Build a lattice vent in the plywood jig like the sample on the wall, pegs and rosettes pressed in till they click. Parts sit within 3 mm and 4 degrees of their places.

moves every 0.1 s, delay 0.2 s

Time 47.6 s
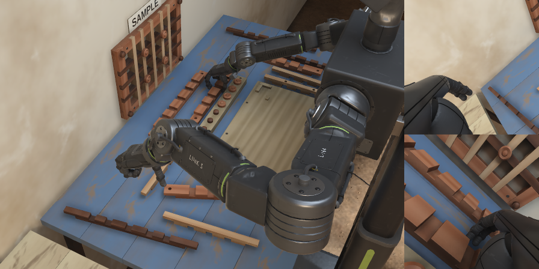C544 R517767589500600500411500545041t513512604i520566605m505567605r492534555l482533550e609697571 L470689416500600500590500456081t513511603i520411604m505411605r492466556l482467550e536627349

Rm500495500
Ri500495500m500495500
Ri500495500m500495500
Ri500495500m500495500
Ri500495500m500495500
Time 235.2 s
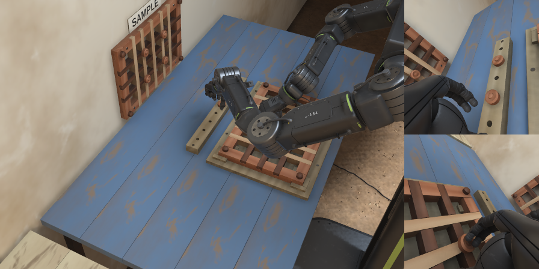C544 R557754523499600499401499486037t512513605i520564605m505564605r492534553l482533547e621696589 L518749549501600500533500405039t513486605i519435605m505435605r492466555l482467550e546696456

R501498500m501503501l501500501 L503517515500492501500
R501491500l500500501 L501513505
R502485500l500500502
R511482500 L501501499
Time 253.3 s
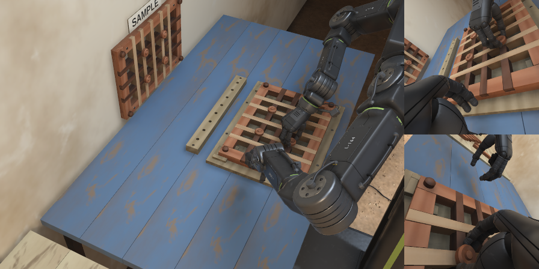C544 R575757509500600500415500448023t512520605i519555606m506556605r492536547l482535542e626698589 L545749469500600500510500401039t512487605i520435606m505435605r491466555l482467550e560668383

Ri499494498m499494498
hold
hold
R501500500t501509498i500496499m500496499 L499493497
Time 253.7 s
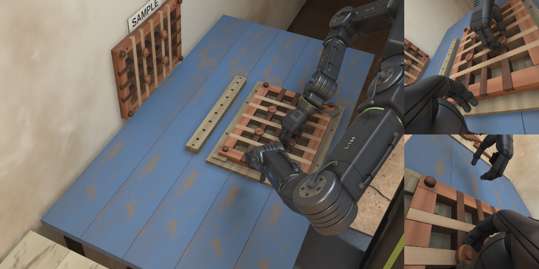C544 R575757509500600500415500448023t512520605i519555606m505556605r492536547l482535542e626698589 L545749469500600500510500401039t512487605i520435606m505435605r491466555l482467550e560668383

Rt500502500i500499500m500499500 L496484492
R502499500t500499500i500501500m500501500 L492472485
R503496501t500498500m500501500 L490464481
R503488501t500498500i499502500m501502500 L490463480
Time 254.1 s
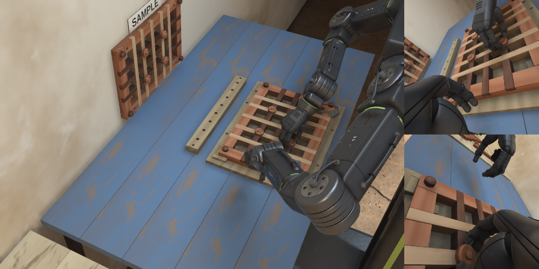C544 R575757509500600500415500448025t512519605i520556606m505557606r492536547l482535542e626698589 L544744467500600500510500401039t512487605i520435606m505435605r491466555l482467550e562664381

R504481502t500498500i500503500m501503500 L491465482
R512483508t500494500i500508500m500507500r500500501l500499501 L493472486
R519491514t500496500i500508500r500497503l500498504 L495480490
R518501514r500499504l500499503 L497488495
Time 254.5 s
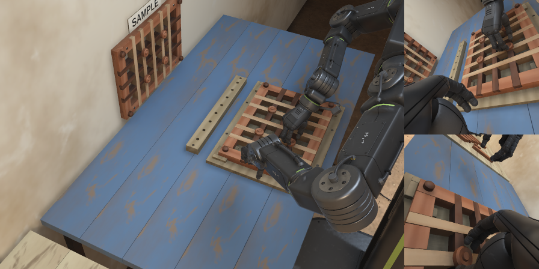C544 R576753510500600500415500448030t512517605i519559606m506560606r492536547l482535542e626697590 L541734461500600500510500401039t512487605i520435606m505435605r491466555l482467550e566657377

R512509509i500502500r500499503l501498503
R505512503r500500505l501499504
R502513500
R501511500500500500500r500500504
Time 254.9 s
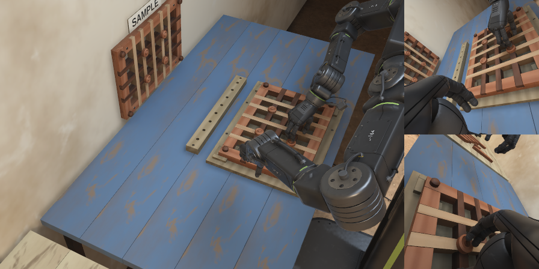C544 R581753513500600500415500448039t512513605i519565606m505565606r492534551l482533546e631695594 L540730459500600500510500401039t512487605i520435606m505435605r491466555l482467550e568653375

Ri501500500l500500501 L501500500
R502504501i501501500m501502500r500500501l500500501e497498501
R502498501
R502491501m501503501
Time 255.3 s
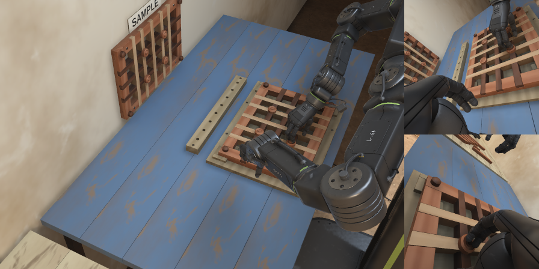C544 R581754513498600499415498447038t512513605i519564605m505563605r492534555l482532549e632696593 L540730459500600500510500401039t512487605i520435606m505435605r491466555l482467550e568653375

R501484503i501501501
R500478516m499500500
R499477533i500499500m500499500
R497479549i500499500m500499500
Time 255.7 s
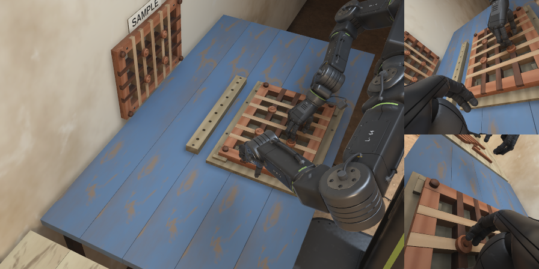C544 R581751514499600500415499448040t512513605i520566606m506566606r492534555l482532550e631695594 L539730459500600500510500401039t512487605i520435606m505435605r491466555l482467550e568653375

R497481557
R499482561t500501500
R503482561
R509482561e540455520
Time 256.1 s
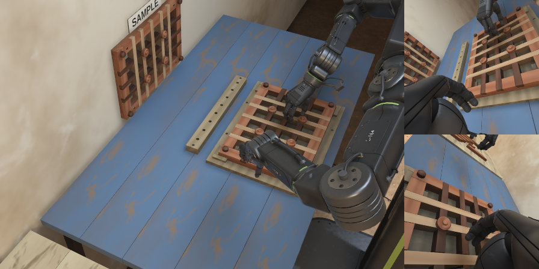C544 R580744532499600500415500447039t512513605i520565606m506565605r492534555l482533550e640681605 L539730459500600500510500401039t512487605i520435606m505435605r491466555l482467550e568653375

R515483560
R521483558
R525483556500500499500
R529484554
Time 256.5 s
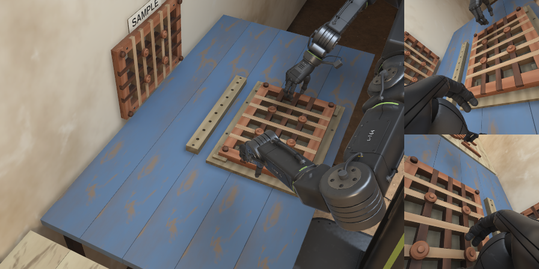C544 R583739550499600500415499447039t512514605i520565606m506565605r492534555l482533550e651669610 L539730459500600500510500401039t512487605i520435606m505435605r491466555l482467550e568653375

R531485552
R531486546
R528488540
R522491530
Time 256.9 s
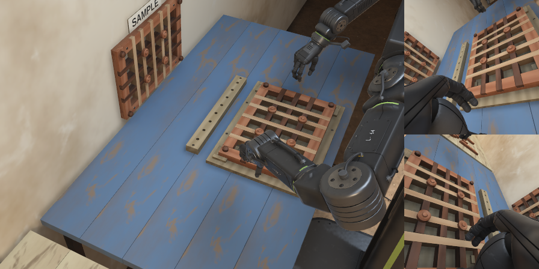C544 R594733570500600500415500447039t512514605i520565606m506565605r492534555l482533550e675657610 L540730459500600500510500401039t512487605i520435606m505435605r491466555l482467550e568653375

R516494521
R509496511
R505498505500500500500
hold
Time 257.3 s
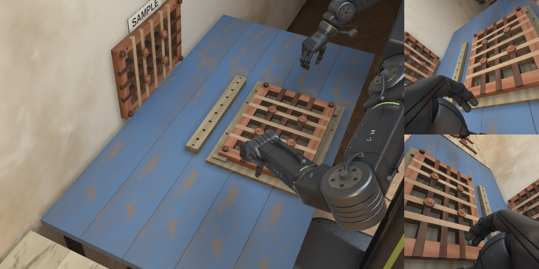C544 R600730579500600500415500447039t512514605i520565606m506565605r492534555l482533550e683654607 L540730459500600500510500401039t512487605i520435606m505435605r491466555l482467550e568653375

hold
hold
hold
hold
L501500499
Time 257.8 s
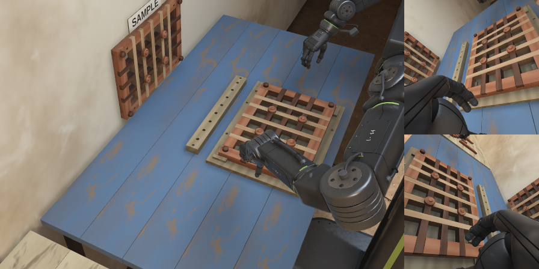C544 R600730579500600500415500447039t512514605i520565606m506565605r492534555l482533550e684654606 L540730459500600500510500401039t512487605i520435606m505435605r491466555l482467550e568653375

L500500498
hold
hold
hold
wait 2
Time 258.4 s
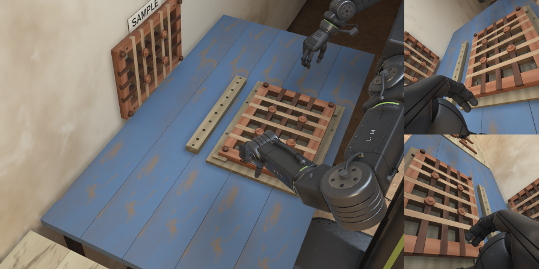C544 R600730579500600500415500447039t512514605i520565606m506565605r492534555l482533550e684654606 L539730458500600500510500401039t512487605i520435606m505435605r491466555l482467550e568653375

hold
hold
hold
hold
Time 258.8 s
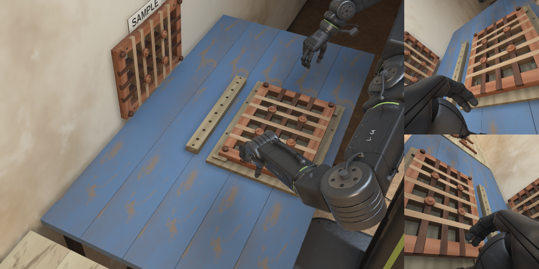C544 R600730579500600500415500447039t512514605i520565606m506565605r492534555l482533550e684654606 L539730458500600500510500401039t512487605i520435606m505435605r491466555l482467550e568653375

hold
hold
hold
hold
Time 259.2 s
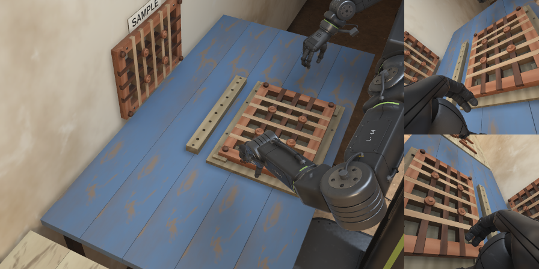C544 R600730579500600500415500447039t512514605i520565606m506565605r492534555l482533550e684654606 L539730458500600500510500401039t512487605i520435606m505435605r491466555l482467550e568653375

done
